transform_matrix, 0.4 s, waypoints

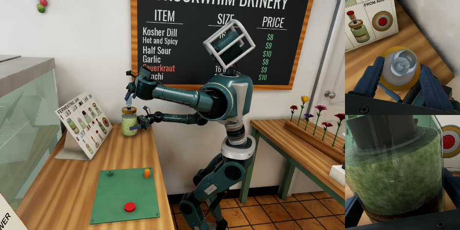R 605 107 862, 61 78 -14, 78 -62 0, 100. L 589 107 1051, 57 -13 -81, -22 -98 0, 52. Base. Camera -183 1214 1454, 37 -86 -36, -91 -42 5
right matrix: 0.089 0.784 0.614 0.605 0.108 -0.621 0.777 0.107 0.990 -0.003 -0.140 0.862; gripper: 0.100
left matrix: 0.792 -0.220 0.569 0.589 -0.176 -0.976 -0.131 0.107 0.584 0.003 -0.812 1.051; gripper: 0.052
base: 0.000 0.000 0.000

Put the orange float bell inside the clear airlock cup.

right matrix: 0.093 0.783 0.615 0.605 0.112 -0.622 0.775 0.107 0.989 -0.003 -0.146 0.860; gripper: 0.090
left matrix: 0.799 -0.207 0.565 0.557 -0.166 -0.978 -0.124 0.155 0.578 0.005 -0.816 1.069; gripper: 0.044
